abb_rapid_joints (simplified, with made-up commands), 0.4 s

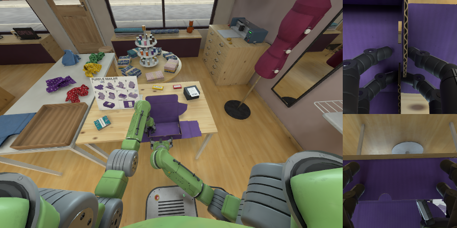R joints -52 -18 20 104 120 93 112, 430 37 55, 67 2 -74, -3 100 0, 110, tips 19 -62 146, 18 63 147, -18 64 147, -18 -63 147. L joints -8 0 60 33 41 -118 -40, 533 129 29, -5 -1 -100, -3 100 0, 18, tips 19 15 147, 18 -18 146, -18 -7 141, -18 7 141. Torso joints 735. Base. Camera 107 -5 774, 61 -4 -79, -7 -100 0
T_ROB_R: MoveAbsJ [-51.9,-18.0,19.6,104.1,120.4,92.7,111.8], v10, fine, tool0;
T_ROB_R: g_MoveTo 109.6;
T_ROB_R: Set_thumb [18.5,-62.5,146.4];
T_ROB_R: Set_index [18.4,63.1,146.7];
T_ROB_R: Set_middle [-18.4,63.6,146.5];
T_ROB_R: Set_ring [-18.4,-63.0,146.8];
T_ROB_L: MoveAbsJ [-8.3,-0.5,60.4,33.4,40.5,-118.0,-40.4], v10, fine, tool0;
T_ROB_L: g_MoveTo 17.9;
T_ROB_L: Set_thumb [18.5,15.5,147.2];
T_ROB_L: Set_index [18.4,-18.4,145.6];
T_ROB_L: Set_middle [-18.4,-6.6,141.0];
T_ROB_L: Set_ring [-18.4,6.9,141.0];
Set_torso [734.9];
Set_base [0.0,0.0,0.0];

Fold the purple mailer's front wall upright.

T_ROB_R: MoveAbsJ [-52.1,-17.8,19.5,103.6,120.1,92.9,112.3], v10, fine, tool0;
T_ROB_R: g_MoveTo 110.0;
T_ROB_R: Set_index [18.4,64.0,147.0];
T_ROB_R: Set_middle [-18.4,62.8,146.7];
T_ROB_R: Set_ring [-18.4,-62.1,146.8];
T_ROB_L: MoveAbsJ [-8.3,-0.4,60.1,33.2,40.5,-118.0,-40.5], v10, fine, tool0;
T_ROB_L: g_MoveTo 0.2;
T_ROB_L: Set_thumb [18.5,5.4,145.4];
T_ROB_L: Set_index [18.4,7.0,133.2];
T_ROB_L: Set_middle [-18.4,9.0,133.0];
T_ROB_L: Set_ring [-18.4,-8.8,133.0];
